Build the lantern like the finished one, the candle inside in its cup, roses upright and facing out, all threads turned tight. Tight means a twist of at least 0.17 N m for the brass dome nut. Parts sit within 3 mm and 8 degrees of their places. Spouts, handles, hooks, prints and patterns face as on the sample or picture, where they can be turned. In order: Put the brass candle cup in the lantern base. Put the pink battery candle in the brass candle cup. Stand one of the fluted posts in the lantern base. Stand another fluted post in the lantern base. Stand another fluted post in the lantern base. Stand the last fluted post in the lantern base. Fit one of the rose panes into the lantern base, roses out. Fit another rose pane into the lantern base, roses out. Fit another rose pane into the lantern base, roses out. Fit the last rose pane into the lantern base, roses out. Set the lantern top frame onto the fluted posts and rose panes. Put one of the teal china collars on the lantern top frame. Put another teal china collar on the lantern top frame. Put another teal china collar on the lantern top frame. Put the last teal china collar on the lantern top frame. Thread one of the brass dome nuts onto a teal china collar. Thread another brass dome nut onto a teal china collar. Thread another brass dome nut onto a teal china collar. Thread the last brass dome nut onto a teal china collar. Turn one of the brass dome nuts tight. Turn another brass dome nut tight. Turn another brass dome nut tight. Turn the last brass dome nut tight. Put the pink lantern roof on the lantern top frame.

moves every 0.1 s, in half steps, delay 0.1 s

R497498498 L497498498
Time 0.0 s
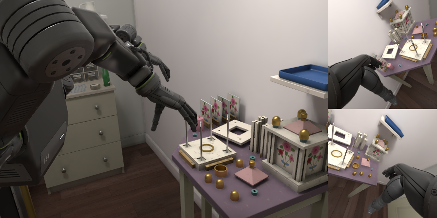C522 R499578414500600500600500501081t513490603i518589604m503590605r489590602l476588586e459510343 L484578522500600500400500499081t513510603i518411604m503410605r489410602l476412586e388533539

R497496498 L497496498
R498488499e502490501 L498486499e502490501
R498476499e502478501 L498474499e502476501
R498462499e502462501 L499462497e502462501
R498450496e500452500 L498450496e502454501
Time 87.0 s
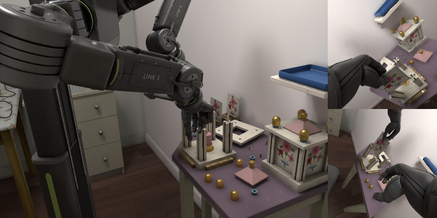C522 R512583414500600500548500588033t513516605i520562605m505562605r492534556l483533550e452513345 L517577471500600500407500464000t513469605i520456605m505456605r492465551l482466546e515482514

L496508502e506518502
L497508501e508522505
L499508502e507518504
L499506502
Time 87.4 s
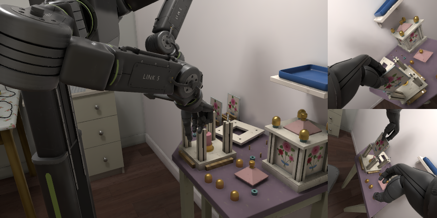C522 R512583414500600500548500588033t513516605i520562605m505562605r492534556l483533550e452513345 L517578471501600500407501464000t513469605i520456605m505456605r492465551l482466546e515484514

hold
hold
hold
L498514503
L498530503e511532495
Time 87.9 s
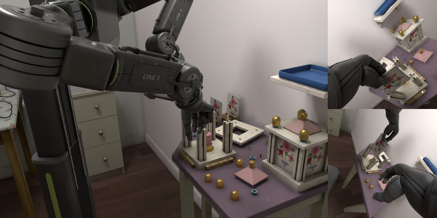C522 R512583414500600500548500588033t513516605i520562605m505562605r492534556l483533550e452513345 L517579471501600500407501464000t513469605i520456605m505456605r492465551l482466546e516485514

L498556503e515556488
L499578502501500498500
L499594502
L497596501501500498500
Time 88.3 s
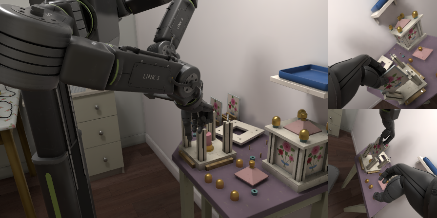C522 R512583414500600500548500588033t513516605i520562605m505562605r492534556l483533550e452513345 L517587471501600501407501464001t513469605i520456605m505456605r492465551l482466546e518493512

L497586501
L496572502
L498550503
L498532503
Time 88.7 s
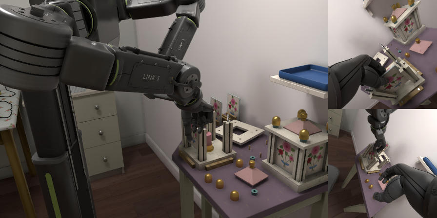C522 R512583414500600500548500588033t513516605i520562605m505562605r492534556l483533550e452513345 L517602471502600501407502463001t513469605i520456605m505456605r492465551l482466546e519505508

L499516502
Lt499494498m500502499
hold
L498500503
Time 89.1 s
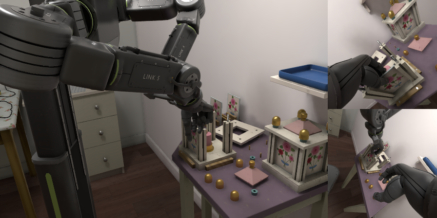C522 R512583414500600500548500588033t513516605i520562605m505562605r492534556l483533550e452513345 L517606471502600501407502464001t513469605i520456605m505456605r492465551l482466546e519509507

L498500503501500498500
hold
hold
hold
Lt500497499i499502499m500501499
